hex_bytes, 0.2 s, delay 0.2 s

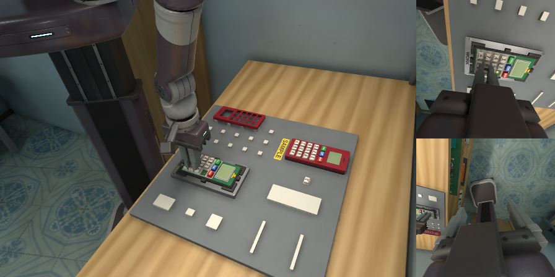R -501 286 377, 0 100 0, -100 0 1, 94. L -101 519 495, 0 100 0, 88 0 -47, 10. Base. Camera 572, -8 67 74, 99 12 0

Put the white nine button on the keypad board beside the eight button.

8008008008008008000008007F77FF800800800BB6800800800
